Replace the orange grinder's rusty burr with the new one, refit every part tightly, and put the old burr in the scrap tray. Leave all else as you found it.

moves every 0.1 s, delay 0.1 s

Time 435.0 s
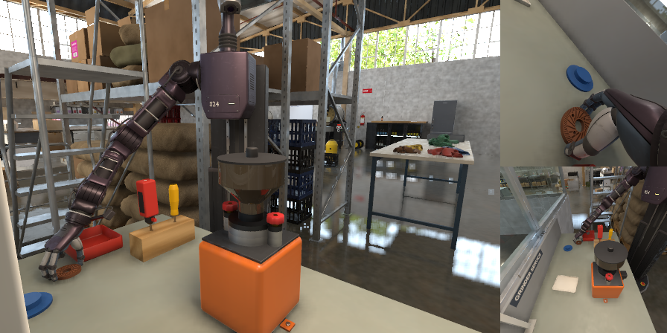C510 R383600411499600500461500408059t513504605i520574605m505575605r492534552l482533547e393522491

R501491501
Rm500495499r500500498l500501498
hold
hold
Rr500501498l500501498
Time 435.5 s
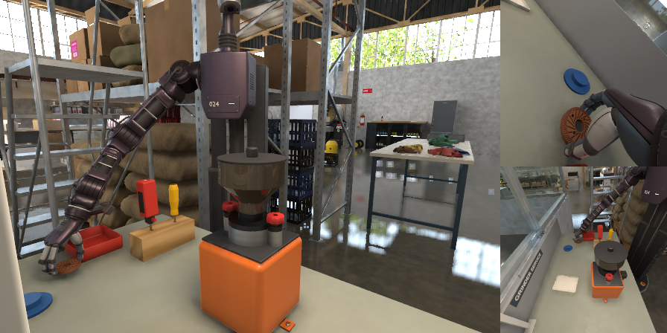C510 R383597411499600500461500408059t513503605i520574605m505575605r492534550l482534545e391521492

hold
hold
R501486500e492492502
R501472500r500501499e485486506
R500466504
R500467511
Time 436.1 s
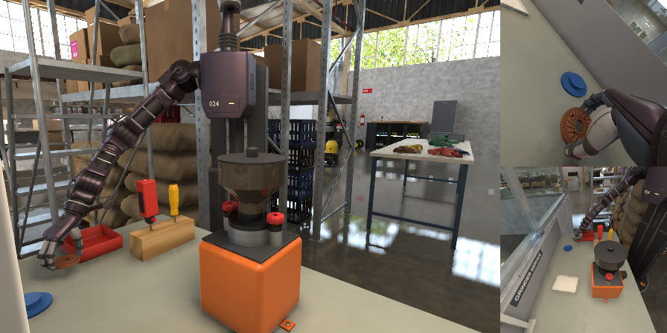C510 R383591411499600500461500408059t513503605i520574605m505575605r492535547l482535543e388518493

R499475524
R498485536
R497493543
R497498544
R497499543500499499500
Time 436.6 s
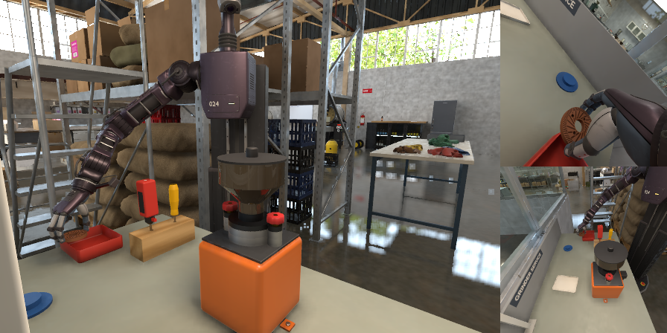C510 R382581425499600500461500408059t513503605i520574605m505575605r492536547l482535543e379510508

R498499542
R498500537
R498500530
R499500517
hold
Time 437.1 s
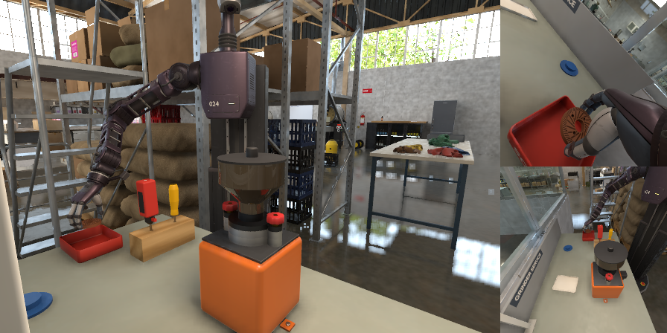C510 R380581446500600500462500408059t513503605i520574605m505575605r492536547l482535543e375499522

R501500500
hold
R501499500
hold
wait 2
R499513498e503508496
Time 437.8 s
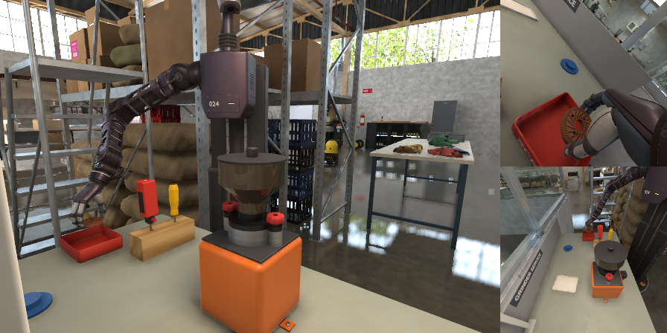C510 R380581447500600500462500408059t513503605i520574605m505575605r492536547l482535543e375499523

R497526497
R497532496
R499531498
R500526500
R501519500
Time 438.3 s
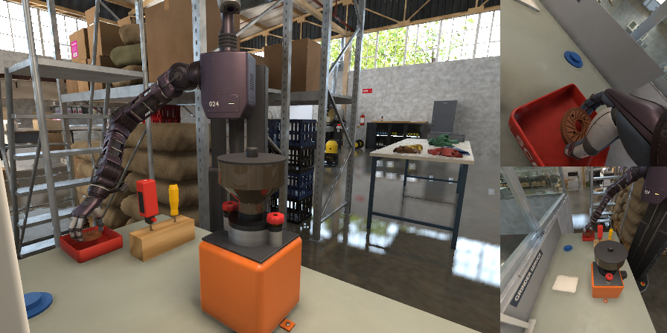C510 R379593446500600500462500408059t513503605i520574606m505575605r492536547l482535543e379508520

R501513499
R501510500
R501505500
hold
hold
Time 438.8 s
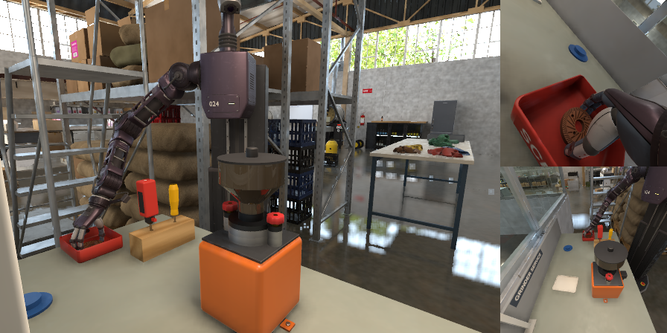C510 R379600446500600500462500408059t513503605i520574606m505574605r492536547l482535543e383513519

Rt501507500i499496500m500498500
Rt500501500i500500501m500500501
Rt500498500i500502500m500502500
Rt500496500i500504500m500504500
Rt500494500i500508499m500509500r500500501l500500501
Rt500495500i500509499m500509500r500497503l501498503
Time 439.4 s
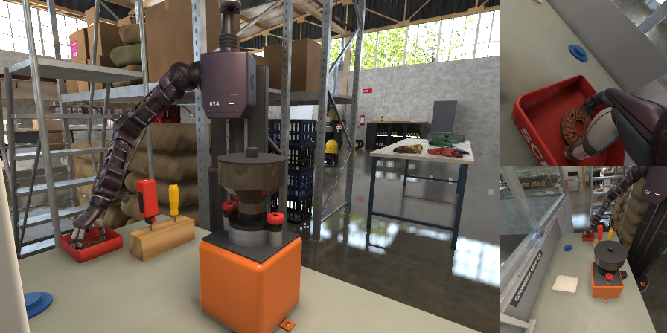C510 R379600446500600499462499408065t513499605i520577606m505576605r492536547l482535543e383513519

R501501500m500509500r500498505l500499503
Ri500501500r500499503l501498503
Rr500500502l500499504
Rr500500502
Rm500501501
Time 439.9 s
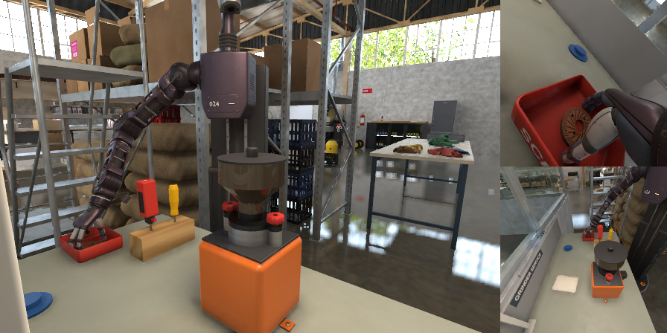C510 R379600446500600499462499408077t513495605i520583605m505585605r492533552l482533548e383513519

Rr500500502l501500501
Rm500500501r500500502l501500501
R501495500i500499500r500500502
R501483500t500506501i500496501m500497500
R500470500t500511502i500494501m500494500r500501498l500500498
R501459500t500514502i499493501m500492500r500500497
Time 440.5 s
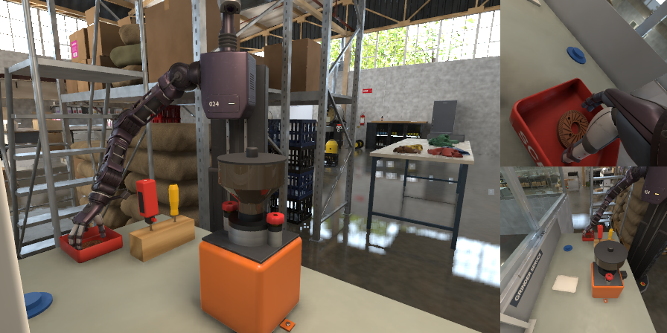C510 R379596446500600500462500408072t513498605i520581606m505583605r492533555l482533550e381511520

R501454500t500496499i500503499m500501500r500500501l500500501
R501453500m500503500r500500502l500500501
R501459500r500500502l500500501
R501468500i500502500l500500501
R501479500
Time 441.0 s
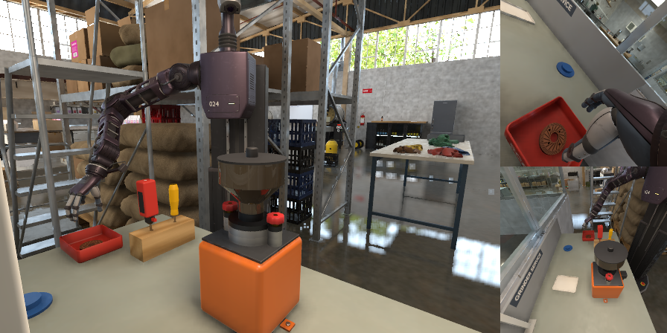C510 R379573446500600500462500408073t512497605i520582605m505582605r492534555l482532549e372494522

R501491500
hold
R501500499
hold
hold
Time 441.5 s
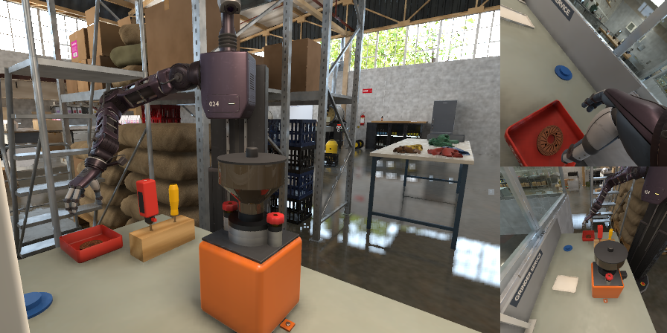C510 R379569446500600500462500408074t513496605i520583605m505582605r492534555l482532550e371489522

hold
hold
hold
hold
hold
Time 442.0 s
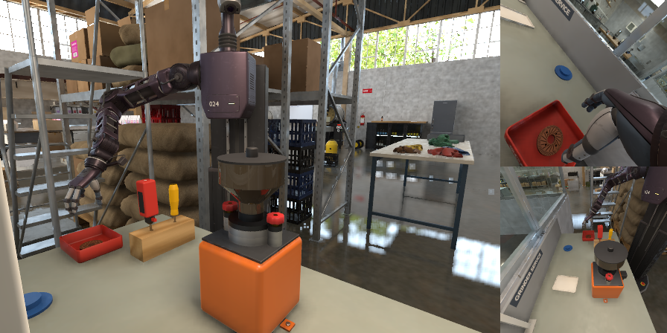C510 R379569446500600500462500408074t513496605i520583605m505582605r492534555l482532550e371489522

done
